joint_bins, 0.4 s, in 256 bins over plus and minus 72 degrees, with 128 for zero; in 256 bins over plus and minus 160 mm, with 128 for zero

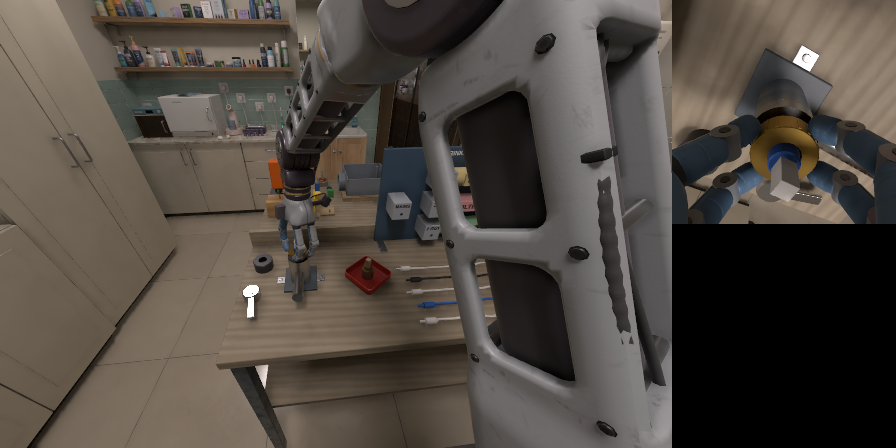R joints -24 24 103 8 56 169, 775 237 112, -8 9 -99, -86 -50 2, 32, tips 20 -23 145, 18 25 146, -18 24 146, -18 -24 147. Torso joints 343. Camera 322 181 493, 82 -8 -56, -10 -100 0

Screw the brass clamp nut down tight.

126 131 123 123 136 72 94 127 121 129 128 134 128 128 136 129 128 120 128 128
